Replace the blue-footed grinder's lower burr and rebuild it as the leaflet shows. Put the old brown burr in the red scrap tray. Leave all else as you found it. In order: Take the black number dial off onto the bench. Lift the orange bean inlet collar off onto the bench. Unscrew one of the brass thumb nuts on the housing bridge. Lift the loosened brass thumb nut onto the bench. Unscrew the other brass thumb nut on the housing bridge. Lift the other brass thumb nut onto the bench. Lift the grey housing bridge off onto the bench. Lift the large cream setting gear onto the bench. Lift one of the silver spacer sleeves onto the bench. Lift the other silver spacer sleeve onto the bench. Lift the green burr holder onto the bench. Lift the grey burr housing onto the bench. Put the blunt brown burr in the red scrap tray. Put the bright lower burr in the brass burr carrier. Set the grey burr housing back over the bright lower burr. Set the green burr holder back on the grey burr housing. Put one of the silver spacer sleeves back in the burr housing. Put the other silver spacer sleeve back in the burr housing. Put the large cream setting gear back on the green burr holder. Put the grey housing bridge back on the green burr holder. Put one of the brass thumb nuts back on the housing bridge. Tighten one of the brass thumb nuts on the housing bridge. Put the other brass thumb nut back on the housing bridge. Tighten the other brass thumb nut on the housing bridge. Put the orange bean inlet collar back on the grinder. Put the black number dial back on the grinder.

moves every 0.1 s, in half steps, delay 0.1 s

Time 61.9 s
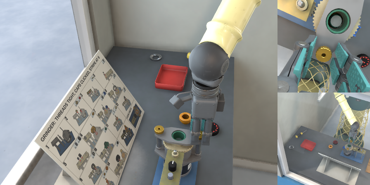C539 R531647387500600499533501595037e601516452

R500500500500608500500e514464441
R500498500502608500500e515464436
R502498500502608500500
R500498498500610500500e518470430
R500500498500608500500
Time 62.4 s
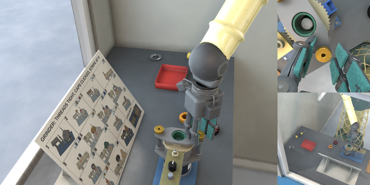C539 R531647387500600499598500521037e605507434

R500498500500576500500
R500496500500532500500
hold
hold
R500500500500500500463
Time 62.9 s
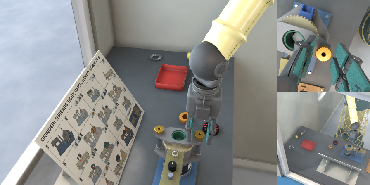C539 R531647387500600499597500476037e607504427

hold
hold
hold
R502498500
R502494500
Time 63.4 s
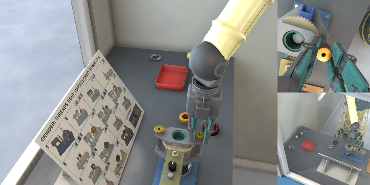C539 R531647386500600499597500476023e607504427

R502492500500486500500e499500516
R502490500500444500500e493510545
R502490500500408500500e487518567
R502490500500392500500e484526574
R502490500500388500500e483530576
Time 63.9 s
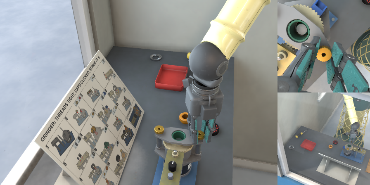C539 R531647387500600500594500533023e605508439

R502490500500388500500e484534572
R500490500498390500500e484536570
R500490500498390500500e487536565
R500490498500390500500e488540563
R500490500500392500500e488542559
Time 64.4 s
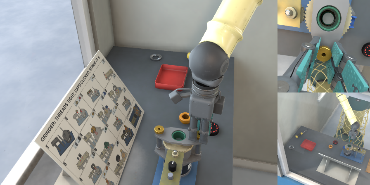C539 R531647387500600500520500598023e601518456

R500490500498390500500e491540553
R502492500498392500500e492538547
R502492500498392500500e493540545
R502492500498390500500e493540543
R502502498500390500500e492542535
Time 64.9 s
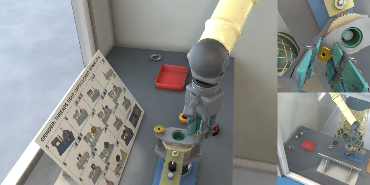C539 R531645387500600499427501568023e598529469

R498502498500390500500
R500502498500390500500e493538529
R502498500500392502500
R502500500500396502500e494534523
R500500498500396500500
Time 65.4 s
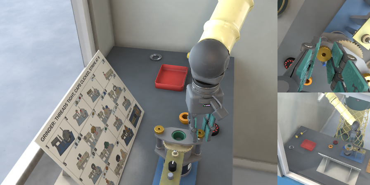C539 R531645387499600499404499474023e597539476

R500502498500396500500e495534517
R500500498500396500500
R500500500500398500500e497530518
R500498500500398500500
R500500500500398500500e497530516
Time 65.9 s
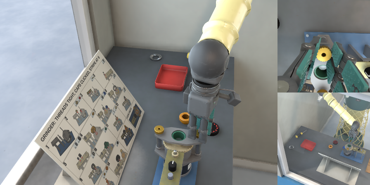C539 R531646387500600500467500405023e596547480

R500498498500430500500
R502500500500472500500
hold
hold
R500488498500500500500
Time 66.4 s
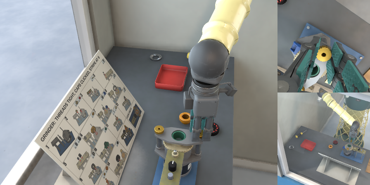C539 R531646387500600499498499400023e595549482

R502478500
R509474510500508500500
R519480521500518500500
R531490535500528500500
R539500545500536500500e527488547
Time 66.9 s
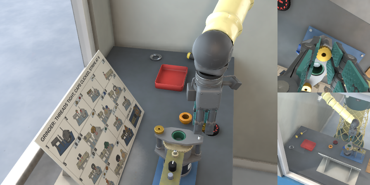C539 R534641390500600499489499401023e598546484

R543516548500540500500
R539530545500538498500
R533542536500538498500
R527552531500540498500e508514524
R522558524500538500500e503520517
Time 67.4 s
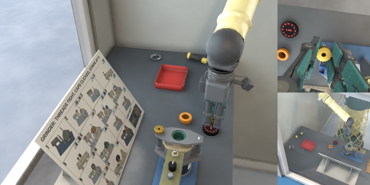C539 R545650402500600499451499413023e604545496

R517562519500538500500e499520508
R514564514500540500500e494522501
R511566510500538500500e490526498
R507566507500538500500e487526492
R505566505500538500500e487528492
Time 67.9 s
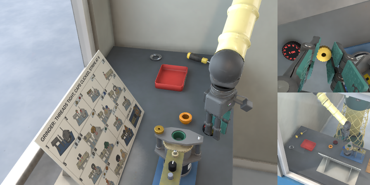C539 R548668406500600499423500436023e602551496

R504566503500538500500e486530490
R502564502500536500500e484530485
R502554500500526500500e487528490
R502542500500514500500
R500526500
